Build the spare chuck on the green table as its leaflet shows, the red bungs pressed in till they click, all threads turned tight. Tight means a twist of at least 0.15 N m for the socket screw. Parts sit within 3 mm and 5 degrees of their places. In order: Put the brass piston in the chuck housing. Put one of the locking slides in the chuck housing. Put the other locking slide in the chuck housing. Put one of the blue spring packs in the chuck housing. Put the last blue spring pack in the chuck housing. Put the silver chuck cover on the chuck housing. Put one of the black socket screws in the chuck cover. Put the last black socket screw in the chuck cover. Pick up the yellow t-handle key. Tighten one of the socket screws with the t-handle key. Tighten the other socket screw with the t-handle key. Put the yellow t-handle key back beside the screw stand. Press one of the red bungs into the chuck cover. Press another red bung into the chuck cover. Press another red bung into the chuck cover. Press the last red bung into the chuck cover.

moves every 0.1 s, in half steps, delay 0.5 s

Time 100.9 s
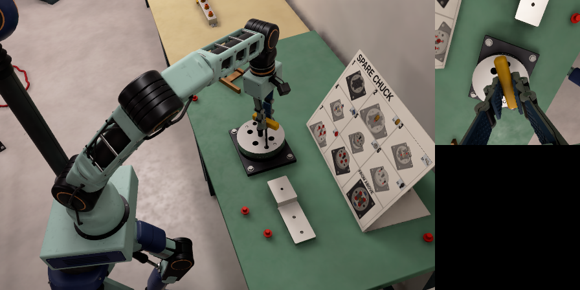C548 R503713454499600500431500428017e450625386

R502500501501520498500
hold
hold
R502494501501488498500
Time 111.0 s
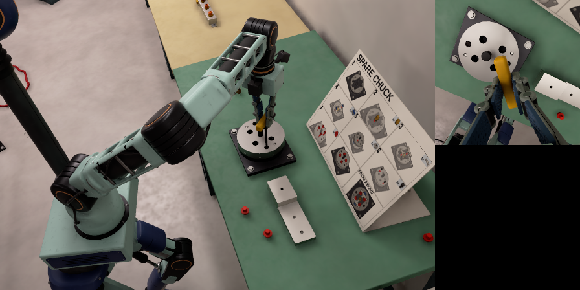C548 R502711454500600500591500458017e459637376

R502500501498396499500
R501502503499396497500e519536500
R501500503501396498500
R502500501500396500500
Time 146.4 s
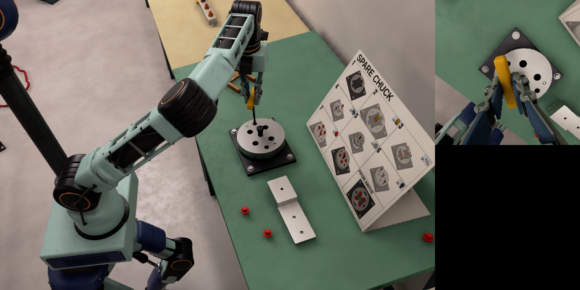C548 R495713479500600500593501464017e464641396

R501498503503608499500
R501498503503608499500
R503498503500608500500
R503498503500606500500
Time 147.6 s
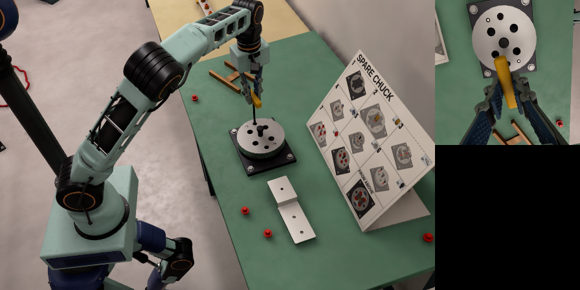C548 R495713481499600500408499460017e449626408

hold
R500494500503488499500
R500490500503480499500e506502487
R500490500502484501500e506502489
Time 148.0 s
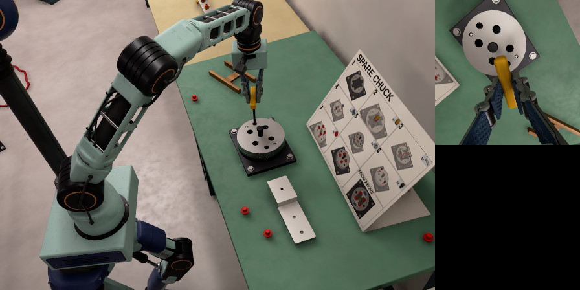C548 R496713481500600500400500506017e446624410

R501494498500488500500e504502495
R498498499500454500500
R498500499500414500500
R498500499500400500500
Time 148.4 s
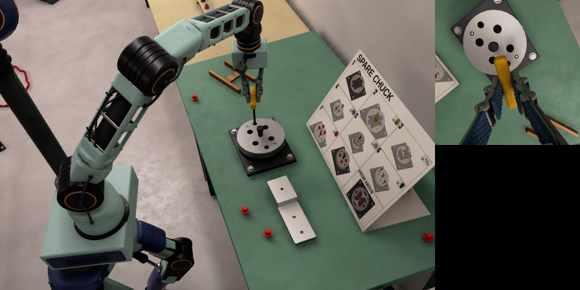C548 R496712481500600500400500503017e446624410

R498500499499396497500
R496500499499396497500
R497500497501396498500
R499500497500394500500
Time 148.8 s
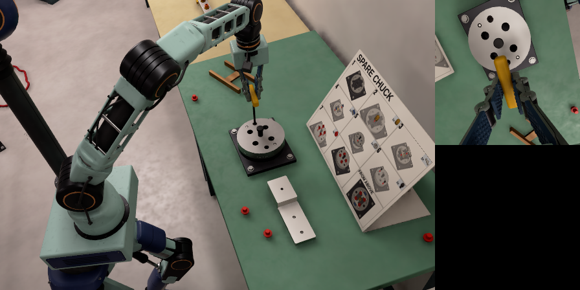C548 R495711481500600501404500473017e448625408

R499500497498396499500
R499500497499398497500
R499500497501396498500
R501500498500396500500
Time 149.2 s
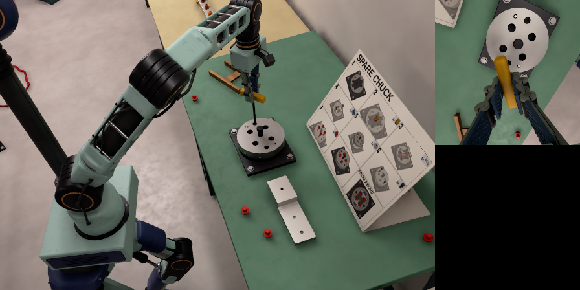C548 R495711481500600500452500412017e452628404

R501500496500396500500e528530484
R501500498500394500500
R501500496501396498500
R501500498501394498500
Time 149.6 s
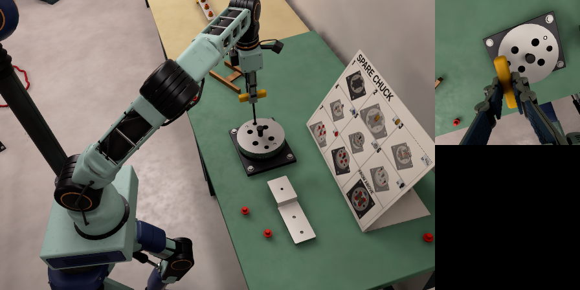C548 R495711480500600500520500402017e456632401

R503500499501396498500
R503500499498396499500
R502500501498394499500
R502500501501394498500e520534496
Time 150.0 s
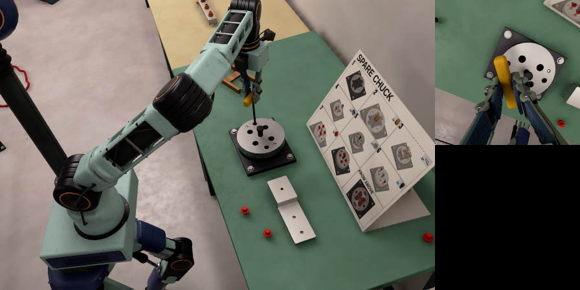C548 R495711480500600500590500456017e462638397

R503500499501394498500
R503500499500394500500
R501500503498394499500
R501502503499396497500
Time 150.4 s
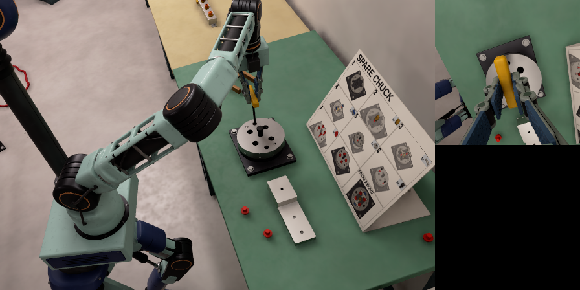C548 R495711479500600500597500524017e466644395

R501500503501394498500
R501500503501392498500e514530502
R501500503500402500500
R499502502498438499500
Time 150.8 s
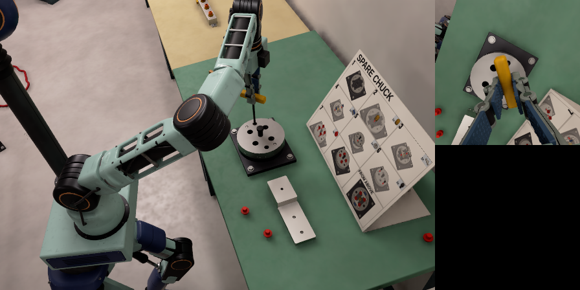C548 R496711479500600501541500591017e470650394

hold
hold
R500498500500500500500
hold
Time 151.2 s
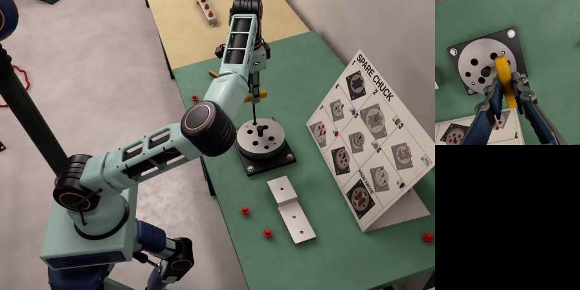C548 R496711480500600501463499593017e472656395

R500500500
R500502500
R500504500
R500508500
R500510500
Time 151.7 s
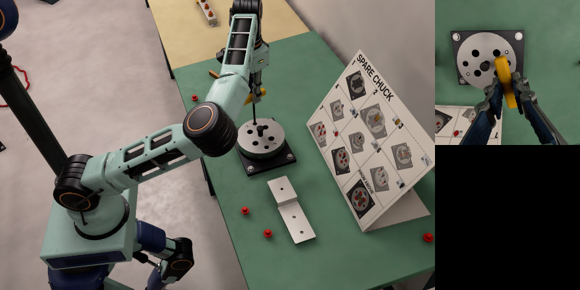C548 R496711480500600500447500585017e473657396

hold
hold
hold
R501500498502544501500
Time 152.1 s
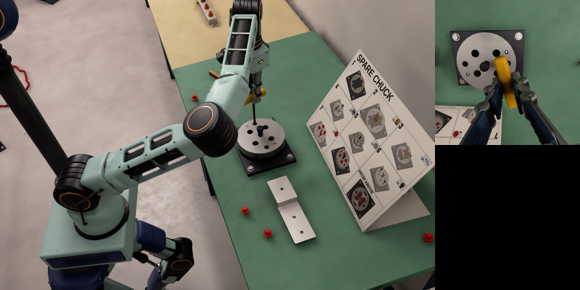C548 R496711480500600500447500585017e473658396

R499500497501590503500
R499498497499606502500
R498498499499608502500e490478499
R498498499500606500500
R496498499500606500500
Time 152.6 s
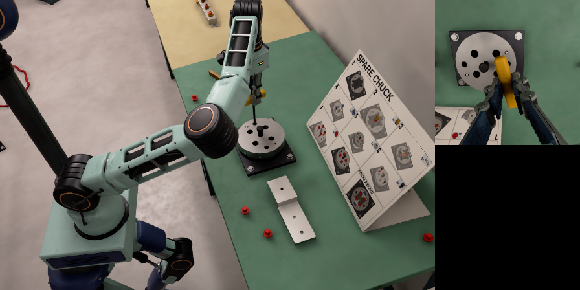C548 R496713480500600500447500585017e473658396

R498498499500606500500
R498498499501606503500
R497498501501606503500e487476500
R497498501500606500500
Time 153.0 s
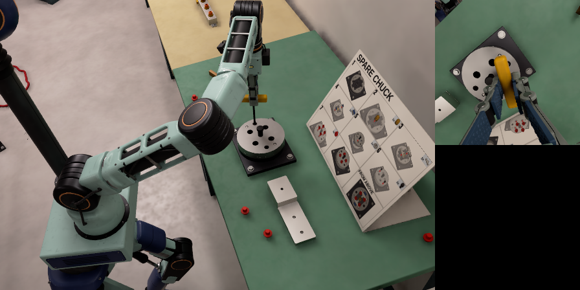C548 R496713480500600500509500600017e471653395

R497498503500606500500
R497498503500608500500
R497498503500608500500
R499498504502606501500
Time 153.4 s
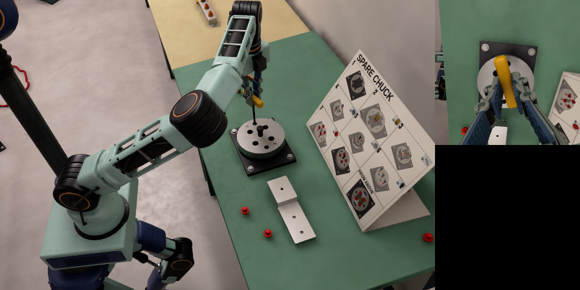C548 R495713479500600500579500562017e468647395

R499498504502606501500e481478506
R499498504500606500500
R501498504500606500500
R501498504502606501500
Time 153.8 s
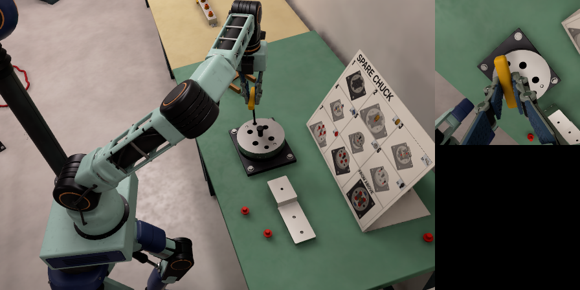C548 R495713479500600500597500474017e464641396

R501498504502608501500
R501498504500606500500
R503498503500608500500
R503498503502604501500
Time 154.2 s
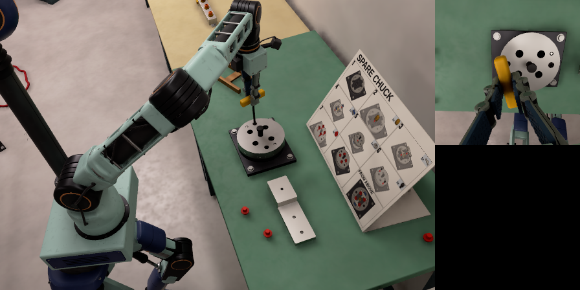C548 R494713480500600500546500411017e460635399

R502498501503606499500
R501498503501608498500
R504498501500608500500e482486515
R504498501502600501500
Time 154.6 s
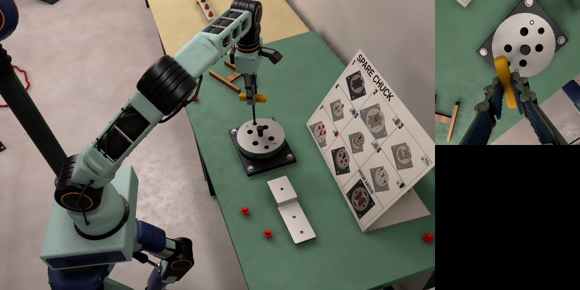C548 R495713480499600500467500406017e454630403

R502498501502560501500
R500498500501522498500
hold
hold
